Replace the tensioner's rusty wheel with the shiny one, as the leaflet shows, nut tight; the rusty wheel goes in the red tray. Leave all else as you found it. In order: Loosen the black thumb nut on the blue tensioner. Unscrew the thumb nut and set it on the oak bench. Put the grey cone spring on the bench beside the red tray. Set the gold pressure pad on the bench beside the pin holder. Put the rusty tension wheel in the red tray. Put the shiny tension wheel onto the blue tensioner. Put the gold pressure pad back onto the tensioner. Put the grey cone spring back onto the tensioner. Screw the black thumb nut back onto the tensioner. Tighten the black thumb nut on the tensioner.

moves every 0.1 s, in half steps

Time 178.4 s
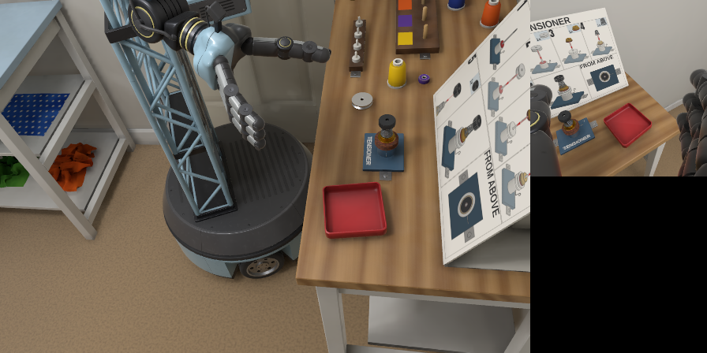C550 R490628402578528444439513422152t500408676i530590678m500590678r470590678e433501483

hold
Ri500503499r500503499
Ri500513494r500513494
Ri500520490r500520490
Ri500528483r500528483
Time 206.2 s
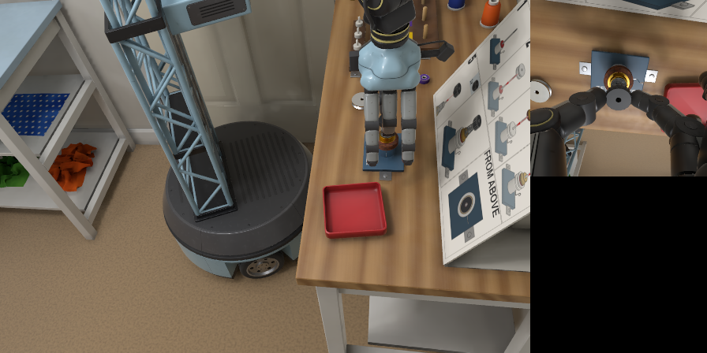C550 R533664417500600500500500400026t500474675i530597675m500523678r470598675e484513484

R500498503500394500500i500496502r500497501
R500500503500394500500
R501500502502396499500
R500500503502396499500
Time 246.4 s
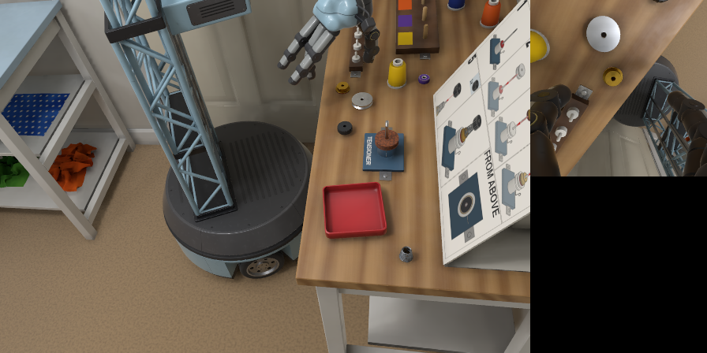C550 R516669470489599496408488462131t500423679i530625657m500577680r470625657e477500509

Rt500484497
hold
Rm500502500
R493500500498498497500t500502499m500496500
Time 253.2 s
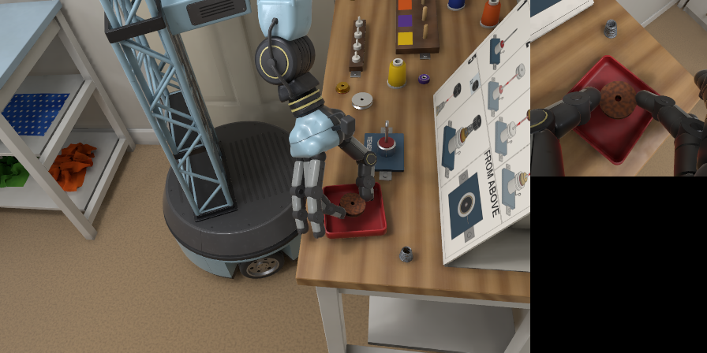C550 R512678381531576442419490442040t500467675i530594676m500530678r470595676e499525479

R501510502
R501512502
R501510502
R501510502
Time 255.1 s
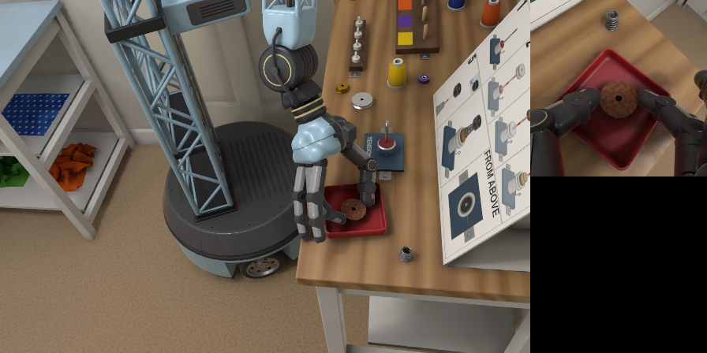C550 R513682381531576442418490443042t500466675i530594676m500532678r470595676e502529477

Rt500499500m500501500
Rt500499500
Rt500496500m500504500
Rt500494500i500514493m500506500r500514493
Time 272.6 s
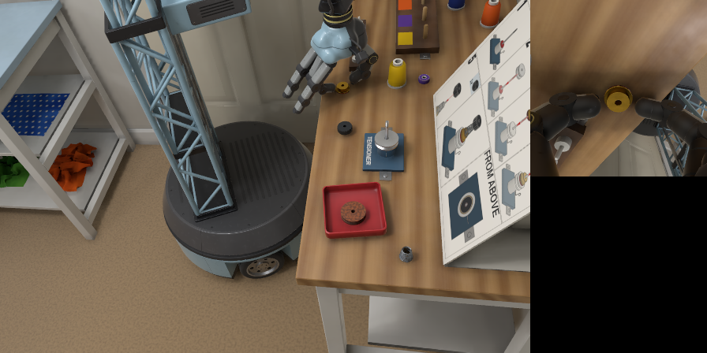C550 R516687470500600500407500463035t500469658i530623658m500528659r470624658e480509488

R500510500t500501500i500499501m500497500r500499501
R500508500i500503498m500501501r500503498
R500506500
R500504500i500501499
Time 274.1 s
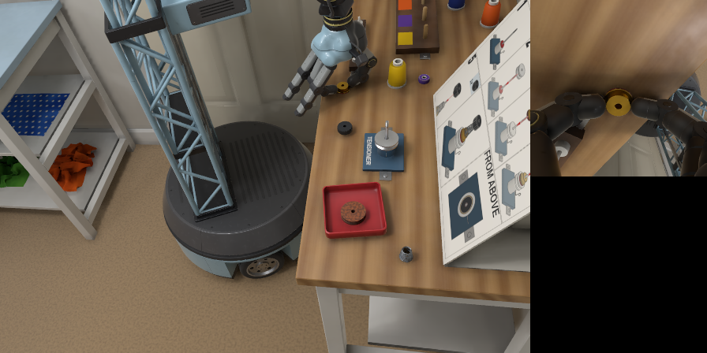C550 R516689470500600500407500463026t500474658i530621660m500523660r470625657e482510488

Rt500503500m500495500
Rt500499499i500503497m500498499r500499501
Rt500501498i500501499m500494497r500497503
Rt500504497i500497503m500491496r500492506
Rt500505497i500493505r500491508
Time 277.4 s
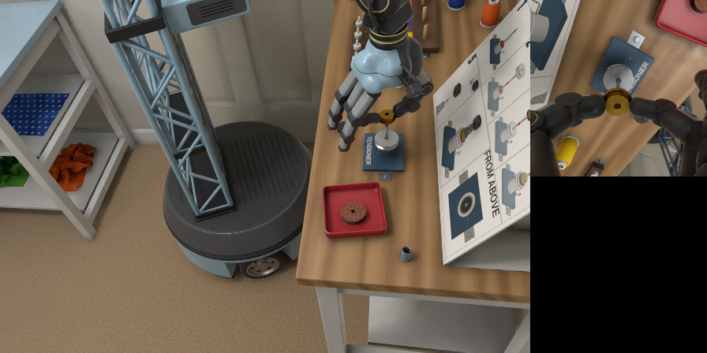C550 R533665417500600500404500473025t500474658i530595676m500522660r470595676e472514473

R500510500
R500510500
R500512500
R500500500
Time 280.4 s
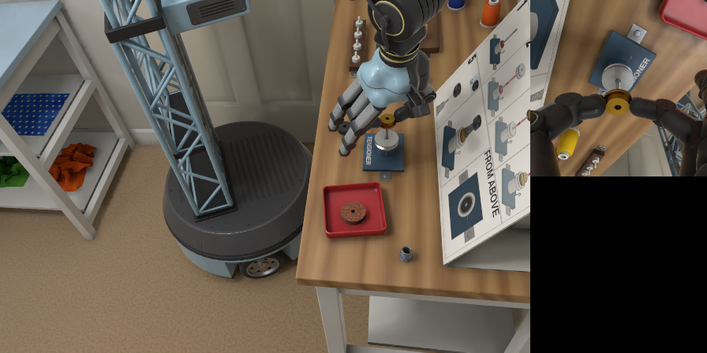C550 R533667417494599515404498473025t500474658i530595676m500522660r470595676e475520466

R500512500
R500512500e497508490
R500510500
R498510501
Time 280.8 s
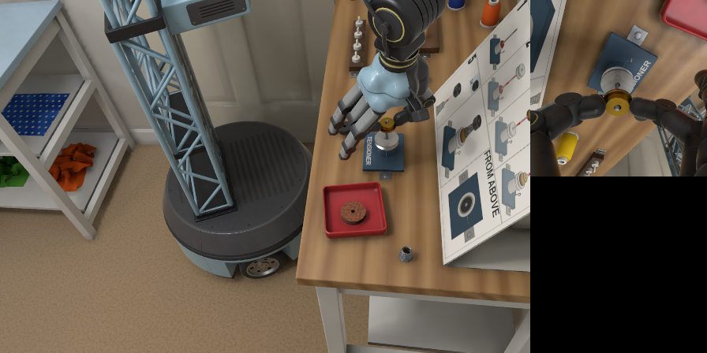C550 R533669417494599515404498473025t500474658i530595676m500522660r470595676e475522464

R500512500
R500512500
R500512500
R500512500
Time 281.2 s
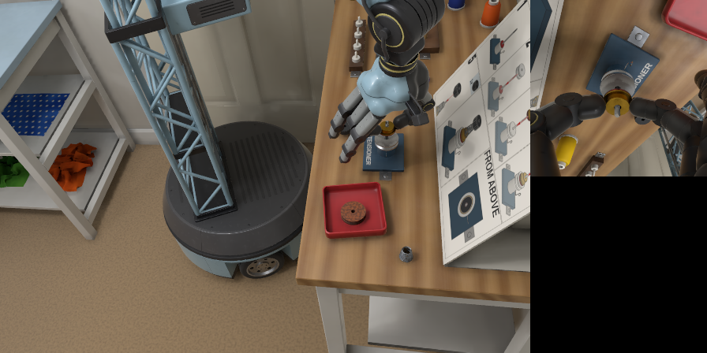C550 R533672417494599515404498473025t500474658i530595676m500522660r470595676e476523463

R500512500
R500512500
R500510500
R500512500
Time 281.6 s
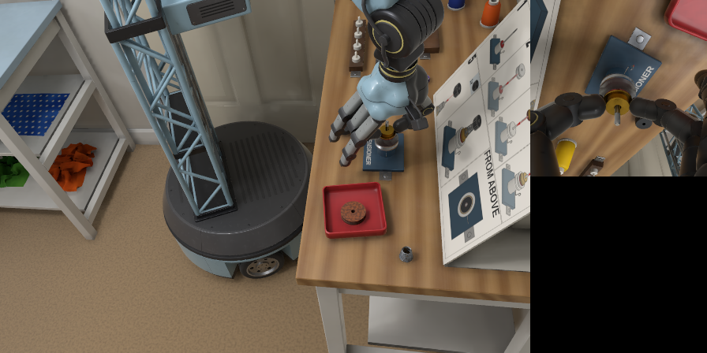C550 R533674417494599515404498473025t500474658i530595676m500522660r470595676e477524462

R500510500
R500512500
R500512500
R500512500
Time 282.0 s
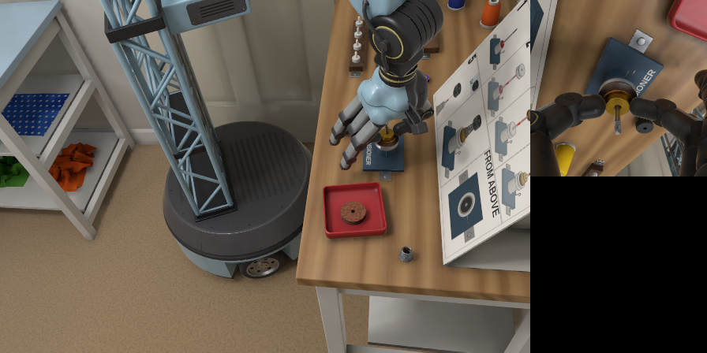C550 R533677417494599515404498473025t500474658i530595676m500522660r470595676e478525461

R500510500
R500508500
R500500500
hold
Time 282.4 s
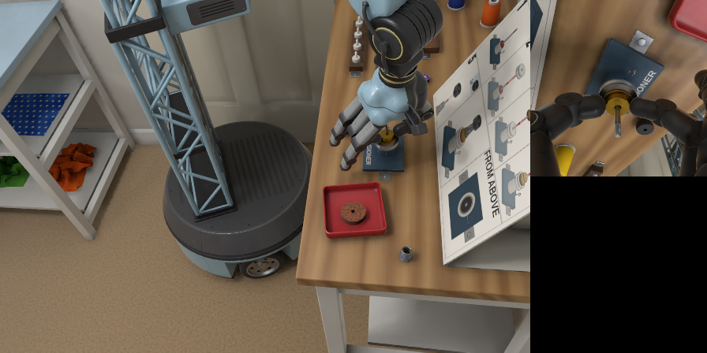C550 R533677417494599515404498473025t500474658i530595676m500522660r470595676e478525461

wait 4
R500498500t500504498m500493497
Rt500501500m500499500
Rt500499500m500501500
hold
Rt500498500m500502500
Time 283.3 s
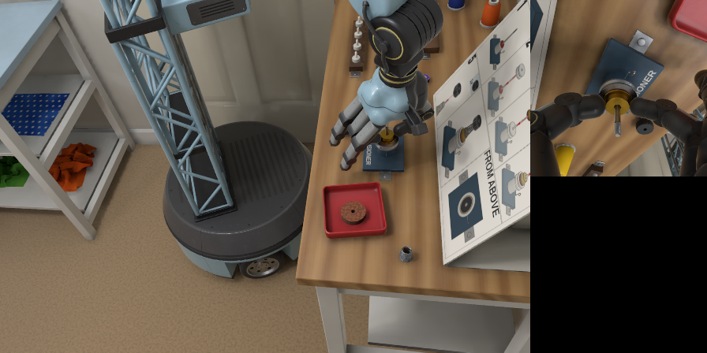C550 R533677417494599515404498473026t500473658i530595676m500523660r470595676e478525461

Rt500497500i500505497m500503500r500505497
Rt500496500i500517491m500505500r500516492
R500496500t500498500i500520488r500517491
R500484500i500516490r500519488
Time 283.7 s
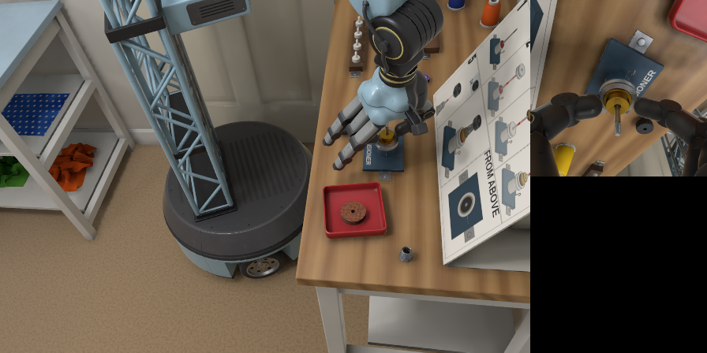C550 R533676416494599515404498473034t500470658i530611667m500527660r470610668e478525461

R500466500i500514489r500514489
R498444501i500510492r500511491
R498430501i500507494r500507494
R500436500i500504497
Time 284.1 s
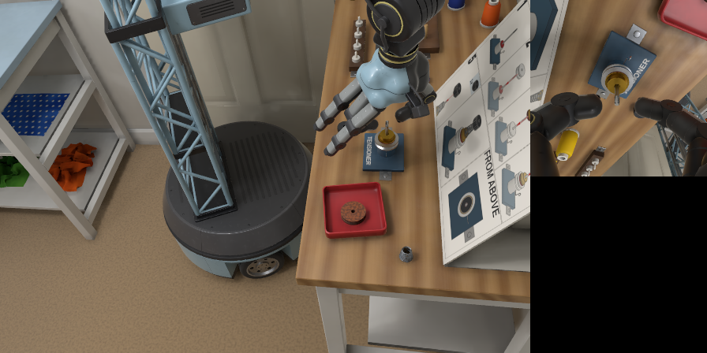C550 R533665417494599514404498473035t500470658i530623658m500528660r470623658e475520466

R501454502e484484512
R501478502e490494503
hold
hold
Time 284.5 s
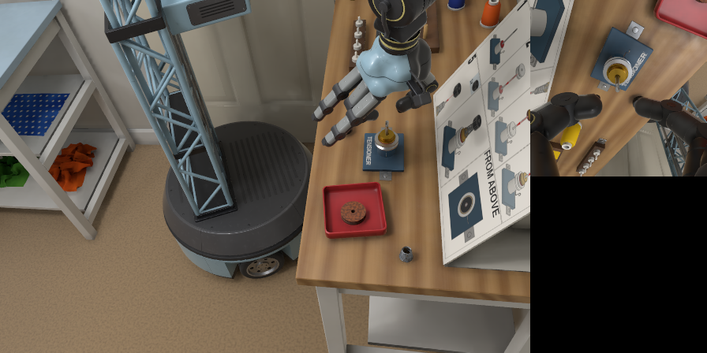C550 R533661417494599514404498473035t500470658i530625657m500528660r470624657e473518468

R500500500
hold
Rt500498503m500502503
Rt500486512m500516512
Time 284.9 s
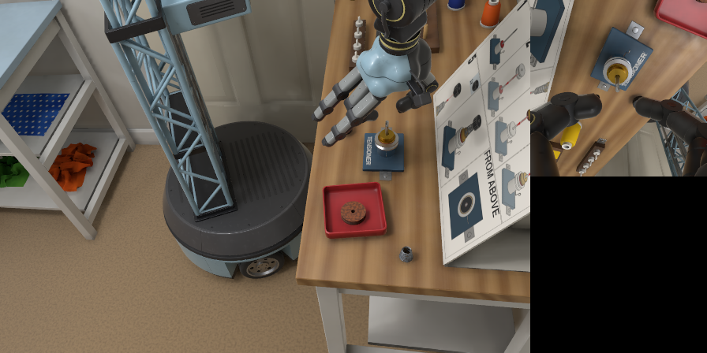C550 R533661417494599515404498473038t500469660i530625657m500530662r470624657e473518468

Rt500465520m500538519
Rt500446516m500547515
Rt500453507m500540506
Rm500527498
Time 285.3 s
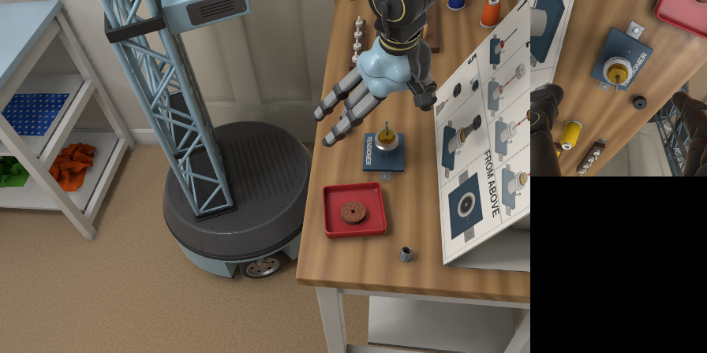C550 R533661417494599515404498473143t500415679i530625657m500581680r470624657e473518468

Rt500487496
Rt500495498
hold
R499502496499498498500t500502499m500496500
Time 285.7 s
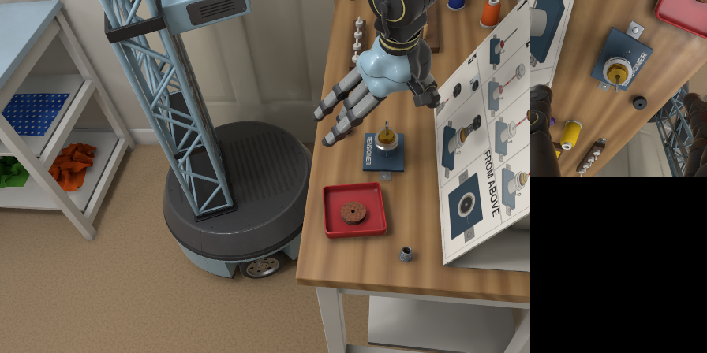C550 R533661417494599515404498473152t500408676i530625657m500590678r470624657e473518468

R499504486494496495500t500506499m500492500
R499506471487492489500t500509500m500490500
R498510460482488486500t500510500m500490500
R496512451477486482500t500510500m500490500
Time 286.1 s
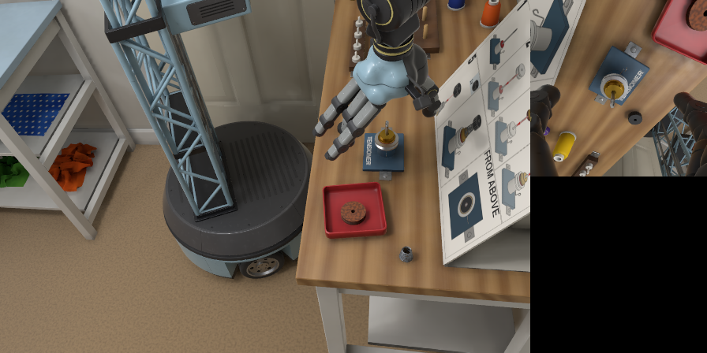C550 R533663410501600506406503466135t500419676i530625657m500577678r470624657e471517468

R497516445474486482500t500508500m500490500
R497514442473486480500t500507500m500489500
R496516441470486480500t500506500m500489500
R496516441469486481500t500507499m500489500
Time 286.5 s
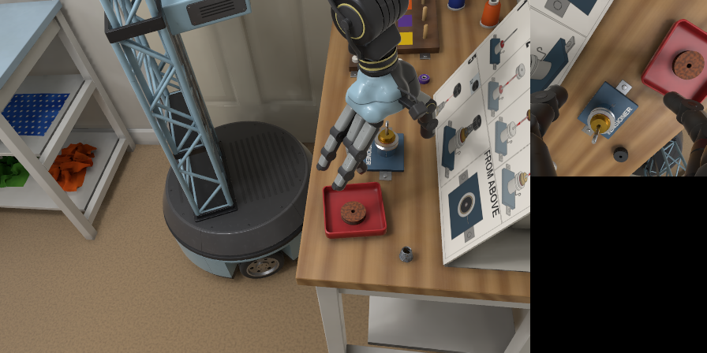C550 R533666398514598488411508456113t500427677i530625657m500564678r470624657e467517466

R496516441470486482500t500507499m500489500
R499514441468486484500t500508499m500489500
R496516441468488484500t500508500m500488500
R497516442467486485500t500509500m500488500
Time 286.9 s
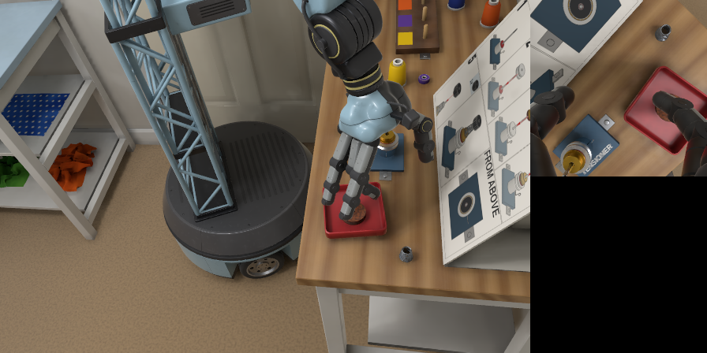C550 R533669386527592471416508446091t500436676i530625657m500550678r470624657e464518464

R496518441467486485500t500510500m500488500
R496518441467486485500t500510500m500489500
R495518439465486486500t500510500m500489500
R496518441465484486500t500509500m500488500e517530473
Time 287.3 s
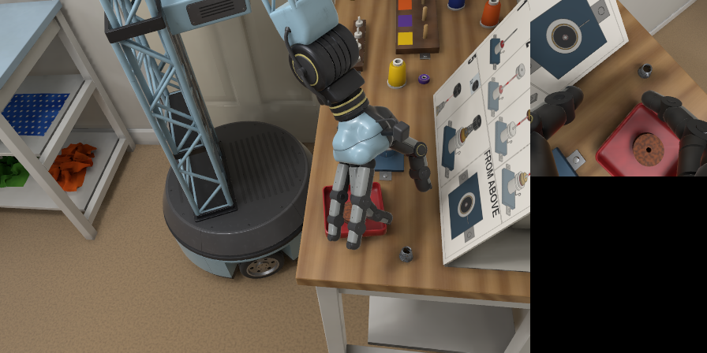C550 R533673373539580455423502436066t500447676i530625657m500536678r470624657e464522458

R497520442465484489500t500510500m500489500e520534470
R499520444465484489500t500511500m500495500e518540464
R496518444466484490500t500511500m500497500e514542462
R497514452471486491500t500512500
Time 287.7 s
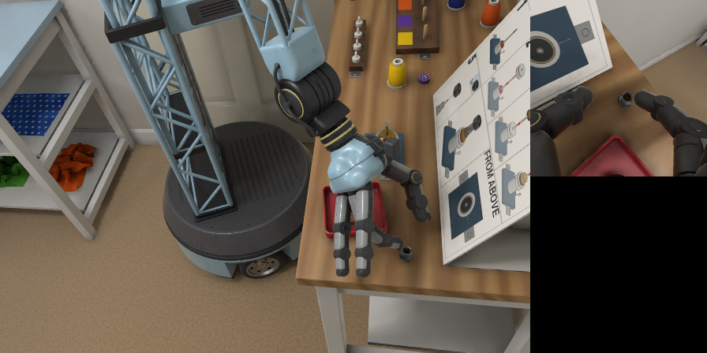C550 R533676362550566444431491428047t500459676i530625657m500529678r470624657e467529451

R497510465478490494500t500512500
R497506480486494495500t500501499m500496499
Rt500503499i500498502m500492498r500497503
Rt500503500i500500499m500501500r500501500
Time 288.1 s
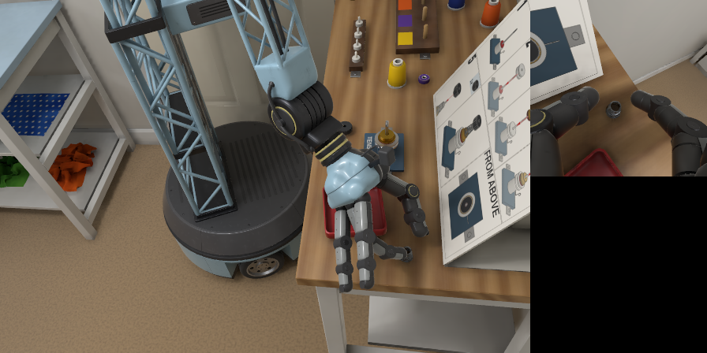C550 R533677358554560441434488426035t500465675i530624658m500523677r470623658e467534447

Rm500503501
Rt500504500m500504501
R500502500t500501500i500503497m500498500
R500516500t500501500m500501500
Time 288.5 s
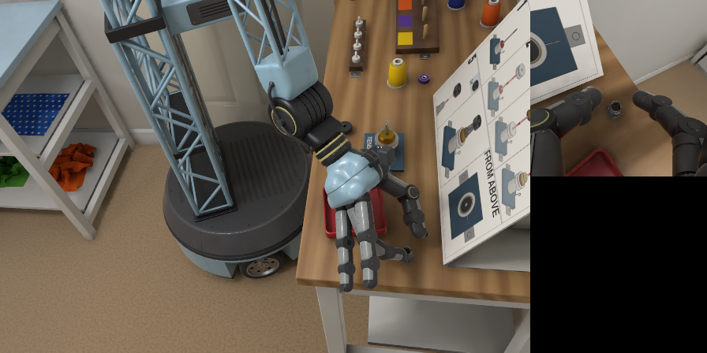C550 R533677358554560441434488426035t500468676i530620661m500526678r470623658e467534447

R498530501t500501500m500498500r500501499
R498540501t500502500m500501500r500502498
R500534500m500501500
R500522500
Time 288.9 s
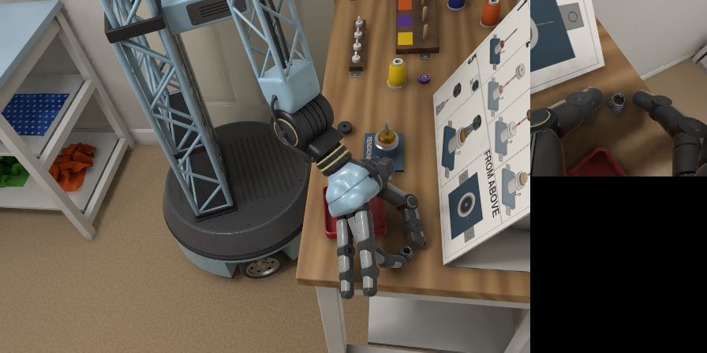C550 R533684358555560441434488426033t500470675i530620661m500527678r470623659e469539444

R498508501498500501500
hold
R498506501
hold
Rt500502500m500497500r500502498
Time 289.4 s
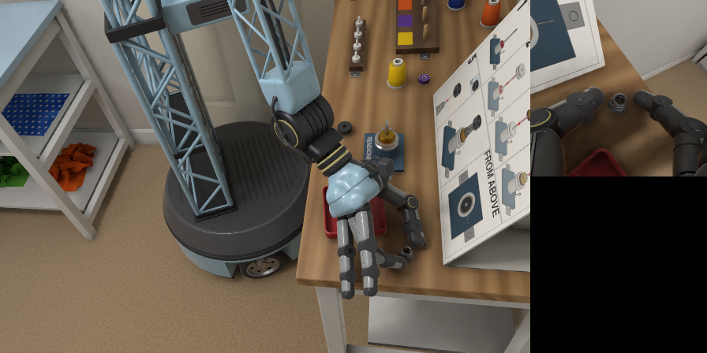C550 R533684358555559441433488426033t500471675i530620661m500527678r470623659e470539444

Rt500504500m500495500
hold
Rt500504500m500495500r500502498
Rt500504500m500495500
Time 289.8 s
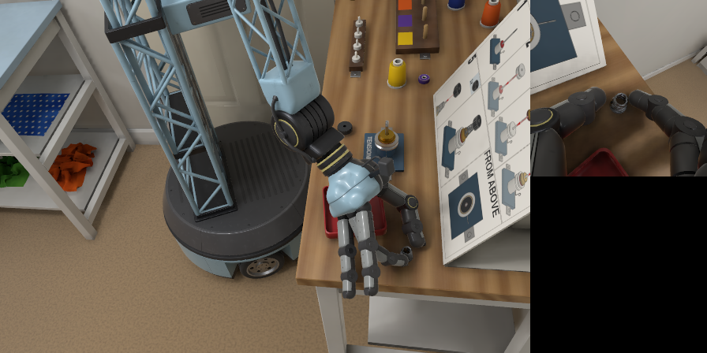C550 R533684358555559441434488426025t500473676i530620661m500522678r470622659e470539444

Rt500504500m500495500
Rt500504500m500495500
Rt500505500m500495500
Rm500495500
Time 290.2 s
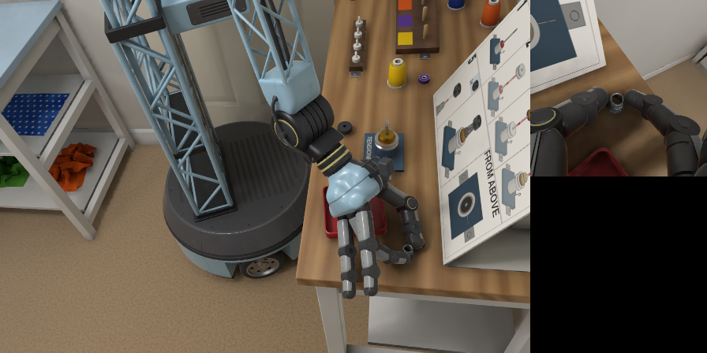C550 R533684358555559441434488426017t500476676i530620661m500516678r470622660e469539444

Rt500505500m500495500
Rt500501499m500498499
Rt500504498i500503497m500494497r500501499
Rt500507497i500499501m500490495r500497502
Rt500508498i500495504m500489496r500493505
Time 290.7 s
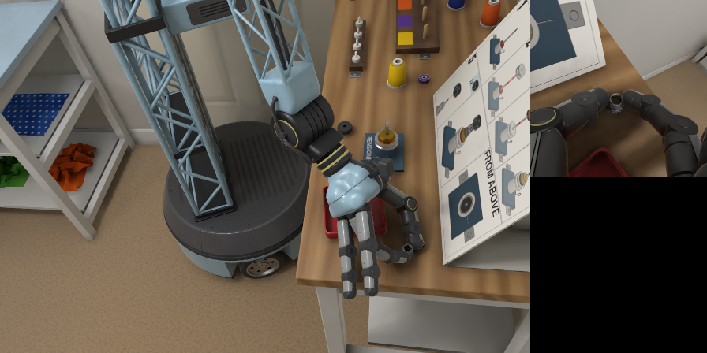C550 R533684358555559441434488426014t500477675i530619662m500514677r470619662e469539444

R497496500i500493505m500490496r500493506
R497480500i500493505r500495503
R497462512500502500500i500493505r500498501
R497446540500504500500t500505498i500492505m500494498r500497502
